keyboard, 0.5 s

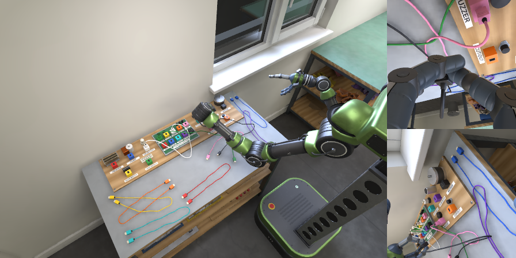R 479 971 1064, -70 62 36, 63 77 -11, 126, tips 0 -75 145, 12 74 146, -12 74 146. L 105 1054 858, 40 91 14, -11 -10 99, 0, tips 0 4 143, 12 5 142, -12 -20 149. Base. Camera 1995, -1 79 61, 100 2 0

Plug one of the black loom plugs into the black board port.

R> d3 w2 L> d3 r1 w2 B 0 25 0.0
